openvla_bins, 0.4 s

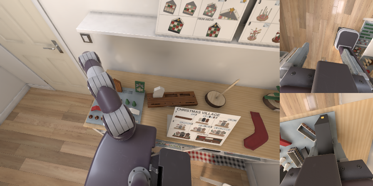R -343 -111 985, 1 47 88, 16 -87 46, 36. L -433 708 299, 0 52 86, 17 -84 51, 94. Base. Head -80 59. Camera 962, 0 -52 -86

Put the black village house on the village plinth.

128 114 117 128 128 128 82 128 128 128 128 128 128 255 128 128 128 128 128
